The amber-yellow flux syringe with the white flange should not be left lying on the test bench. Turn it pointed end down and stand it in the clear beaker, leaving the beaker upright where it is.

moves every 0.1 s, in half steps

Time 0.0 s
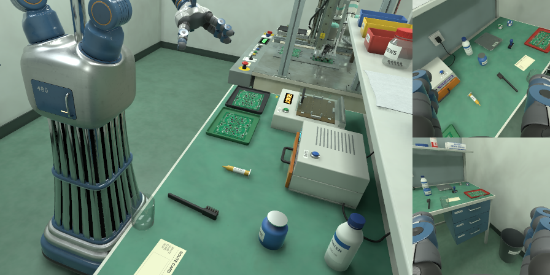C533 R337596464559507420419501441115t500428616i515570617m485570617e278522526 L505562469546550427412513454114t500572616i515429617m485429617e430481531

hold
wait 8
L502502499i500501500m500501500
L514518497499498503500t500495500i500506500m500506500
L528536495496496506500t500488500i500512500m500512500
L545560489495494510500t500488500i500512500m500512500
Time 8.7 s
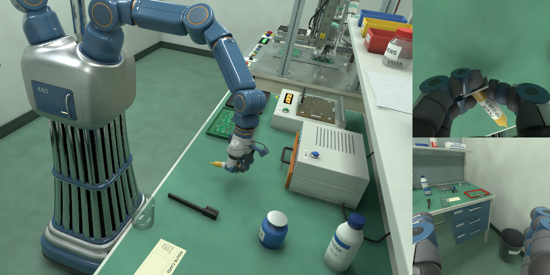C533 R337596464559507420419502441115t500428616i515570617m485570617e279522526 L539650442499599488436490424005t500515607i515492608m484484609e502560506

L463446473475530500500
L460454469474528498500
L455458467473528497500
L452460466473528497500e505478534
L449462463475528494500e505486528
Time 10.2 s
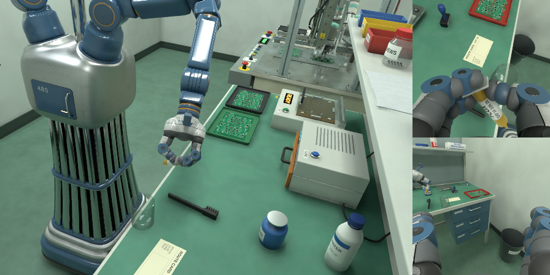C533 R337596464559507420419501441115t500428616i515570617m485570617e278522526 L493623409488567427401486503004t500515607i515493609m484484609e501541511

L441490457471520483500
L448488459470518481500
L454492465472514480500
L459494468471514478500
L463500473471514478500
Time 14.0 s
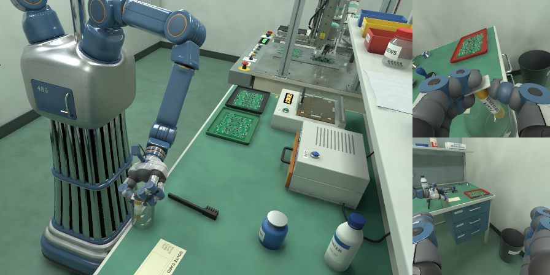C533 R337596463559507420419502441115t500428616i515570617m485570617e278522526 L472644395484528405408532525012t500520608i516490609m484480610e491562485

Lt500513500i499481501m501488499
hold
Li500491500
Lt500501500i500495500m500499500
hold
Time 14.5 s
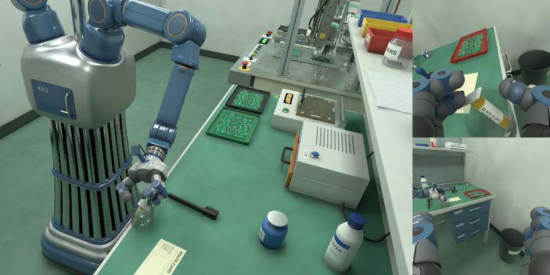C533 R337596463559507420419502441115t500428616i515570617m485570617e278522526 L472644395484528405408532525039t500532608i515471609m485469609e491562485

hold
L500496500
L500490500
L501482502
L501476504
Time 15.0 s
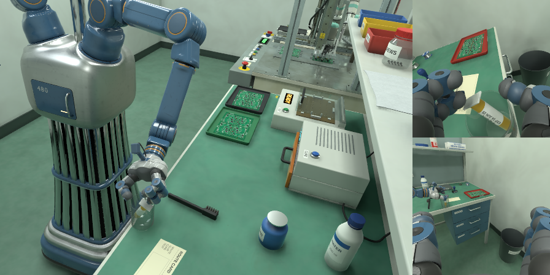C533 R337596463559507420419502441115t500428616i515570617m485570617e278522526 L472642395484528405408532525039t500532608i515470610m485470609e491561485

L501466510
L503458520
L507450532
L509442544
L508438552
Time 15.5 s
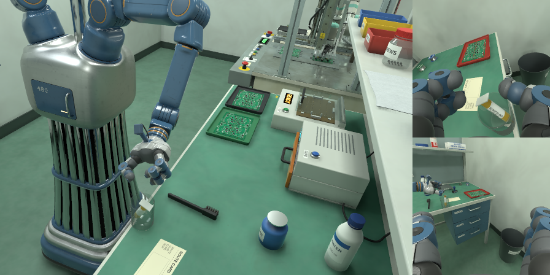C533 R337596463559507420419502441115t500428616i515570617m485570617e278522526 L473631400484528405408532525039t500532608i515470610m485470609e493547491

L508440554
L508450548
L507462538
L504474524
L501488510
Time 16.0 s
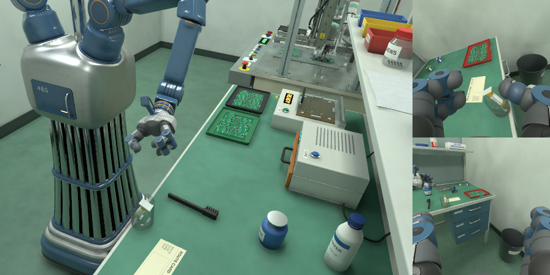C533 R337596464559507420419502441115t500428616i515570617m485570617e278522526 L475618413484528405408532525039t500532608i515470610m485470609e493533499

L501498502
hold
hold
hold
hold
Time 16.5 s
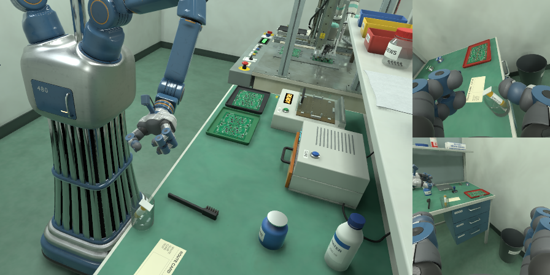C533 R337596464559507420419502441115t500428616i515570617m485570617e278522526 L475617413484528405408532525039t500532608i515470610m485470609e493533499

hold
hold
hold
hold
hold
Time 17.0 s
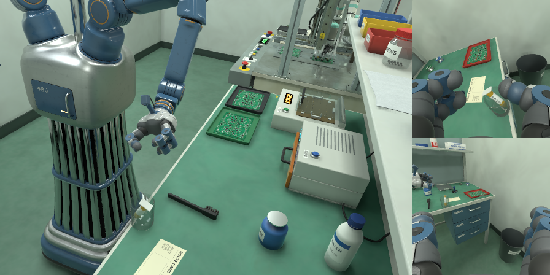C533 R337596463559507420419502441115t500428616i515570617m485570617e278522526 L475617413484528405408532525039t500532608i515470610m485470609e493533499

done
